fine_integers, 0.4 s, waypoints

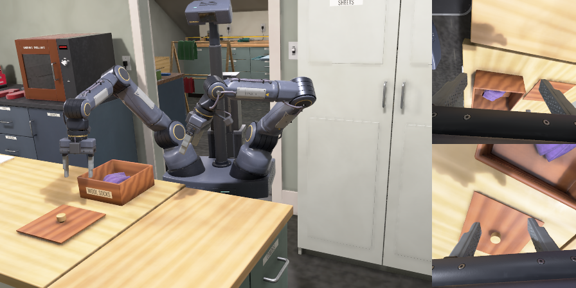R 546 -362 130, 18 -4 -98, -27 96 -9, 70. L 421 3 197, 5 -45 -89, 100 -5 8, 110. Base. Camera 1786 466 671, -92 -25 -31, -24 97 -6
54584,-36202,13006,-4213,29417,-1022,7046,42053,280,19706,20042,18599,-3956,11000,0,0,0

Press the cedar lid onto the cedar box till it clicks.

62447,-36024,10664,3650,29099,-377,7046,42059,270,19702,20047,18597,-3967,11000,1,1,-2
